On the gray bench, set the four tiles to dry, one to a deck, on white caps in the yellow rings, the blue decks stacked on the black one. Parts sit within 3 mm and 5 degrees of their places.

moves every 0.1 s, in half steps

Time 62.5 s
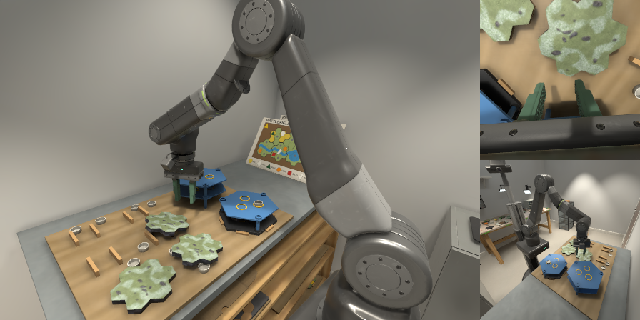C519 R458593411501600499402501518040e513478360

R393508485
R393508485
R391510486
R390510484
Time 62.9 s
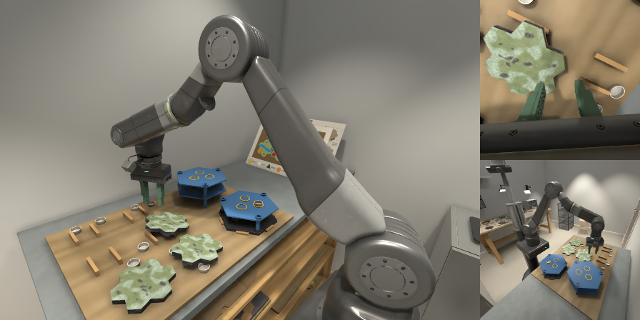C519 R433595408501600499402501518040e499488360

R392508484501498502500
R393508485
R393508485501500502500
R393512485
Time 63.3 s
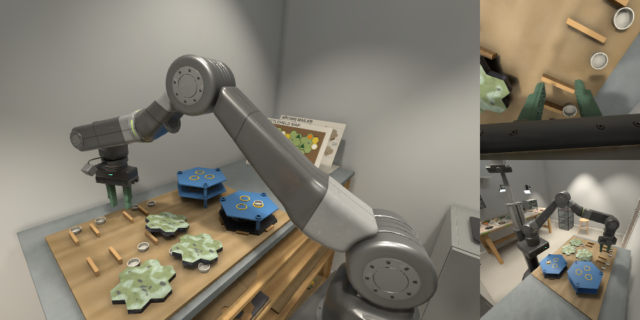C519 R409597405500600500402501518040e484503360

R398514488
R427522491
R459526495
R484514498
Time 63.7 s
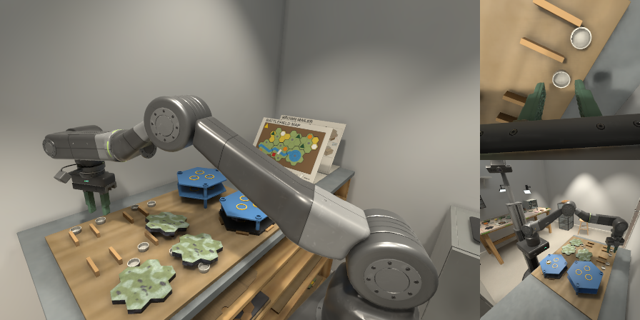C519 R395602403500600500402500518040e474520359

hold
hold
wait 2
R504498500
R505498502
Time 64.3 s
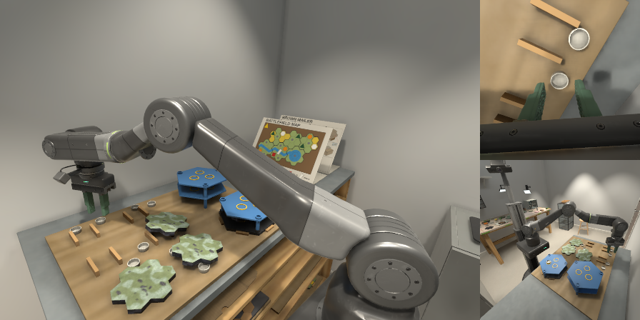C519 R395602403500600500402500518040e473520359

hold
hold
hold
R502516499
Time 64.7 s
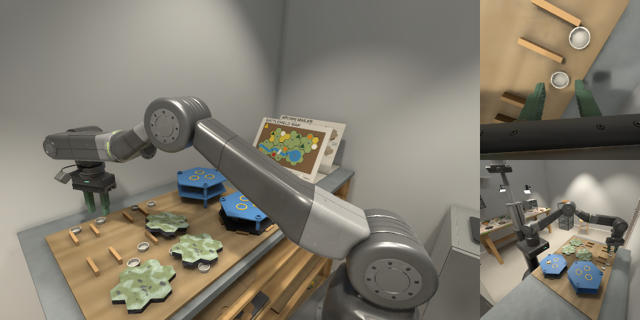C519 R395603403500600500402500518040e473520360

R502532499
R504534498
R504524500
R503512501
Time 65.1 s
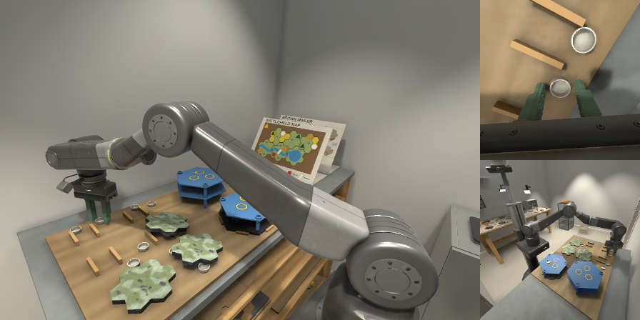C519 R395609403500600500402500518040e472523360

hold
R502498499
R504498498500500500485
hold
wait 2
